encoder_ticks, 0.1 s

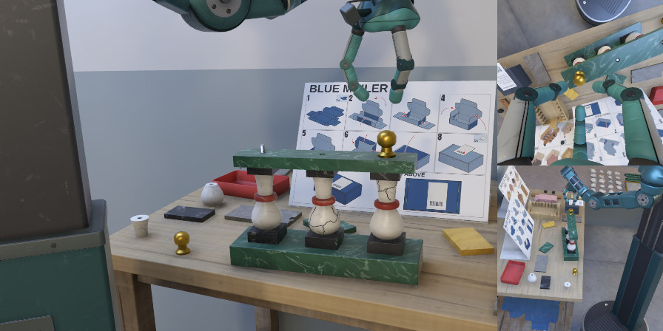R joints 81 54 61 -44 -113 -102, 96 -545 303, 0 0 -100, 100 5 0, 46, tips 0 -31 153, 27 16 152, -27 16 152. Torso joints 812. Base. Camera -714 -153 428, 95 -20 -25, -22 -97 -6
2965,2661,2745,1549,761,887,46,0,-31,153,27,16,152,-27,16,152,812,0,0,2048

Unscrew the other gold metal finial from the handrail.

2965,2662,2745,1550,762,887,46,0,-31,153,27,16,152,-27,16,152,812,0,0,2048
